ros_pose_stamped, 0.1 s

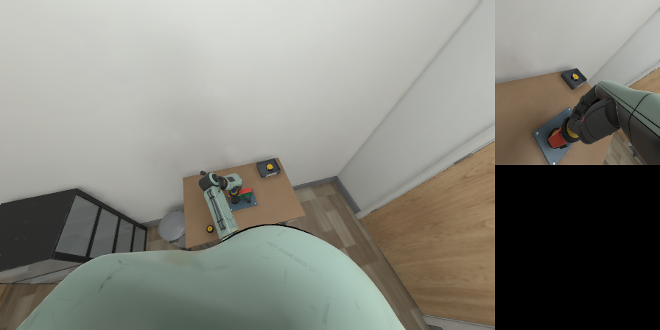R 464 306 173, -1 2 -100, 90 -44 -2, 0, tips 27 50 145, 29 63 148, 14 76 151, -14 52 67. Base. Head 26 54. Camera 97 33 1024, 53 26 -81, 44 -90 0
pose: {position: {x: 0.4639, y: 0.3059, z: 0.1732}, orientation: {x: -0.847, y: -0.531, z: -0.002, w: 0.010}}
gripper: {position: 0.0003}
thumb: {thumb_x: 0.0269, thumb_y: 0.0499, thumb_z: 0.1454}
index: {index_x: 0.0289, index_y: 0.0631, index_z: 0.1476}
middle: {middle_x: 0.0138, middle_y: 0.0756, middle_z: 0.1509}
ring: {ring_x: -0.0142, ring_y: 0.0516, ring_z: 0.0669}
base: {forward: 0.0000, left: 0.0000, turn_left: 0.000}
head: {pan: 0.452, tilt: 0.943}

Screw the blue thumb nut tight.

pose: {position: {x: 0.4598, y: 0.3041, z: 0.1698}, orientation: {x: -0.847, y: -0.532, z: 0.003, w: 0.010}}
gripper: {position: 0.0000}
thumb: {thumb_x: 0.0259, thumb_y: 0.0539, thumb_z: 0.1424}
index: {index_x: 0.0289, index_y: 0.0631, index_z: 0.1466}
middle: {middle_x: 0.0088, middle_y: 0.0686, middle_z: 0.1489}
ring: {ring_x: -0.0143, ring_y: 0.0512, ring_z: 0.0664}
base: {forward: -0.0001, left: 0.0000, turn_left: 0.000}
head: {pan: 0.451, tilt: 0.942}
